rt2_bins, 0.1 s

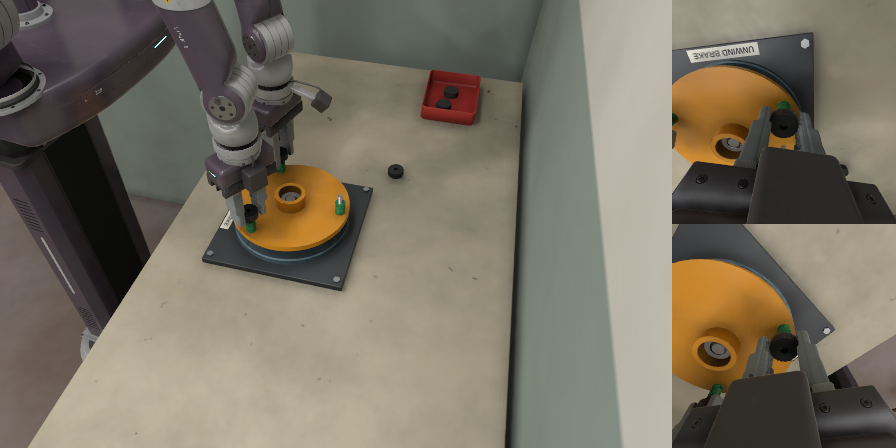R 397 -113 102, -1 0 -100, -46 -89 0, 31. L 381 42 101, 0 0 -100, 19 98 0, 30. Base. Camera 757 -650 737, -25 64 -73, 93 36 0

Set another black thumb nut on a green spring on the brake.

0 128 128 128 128 128 128 255 128 128 128 128 128 128 201 128 128 128
